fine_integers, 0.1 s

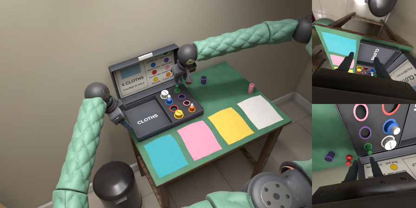R 783 231 110, 34 4 -94, -12 99 0, 35. L 579 553 155, 4 -34 -94, 99 12 0, 59. Camera -104 559 959, 66 -14 -73, -30 -95 -9
78284,23144,10982,-1710,27876,328,3469,57941,55341,15492,18949,21410,-3378,5902

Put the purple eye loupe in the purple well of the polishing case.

79077,19258,11439,-1717,27884,323,3969,57924,55291,15534,18949,21419,-3374,5902
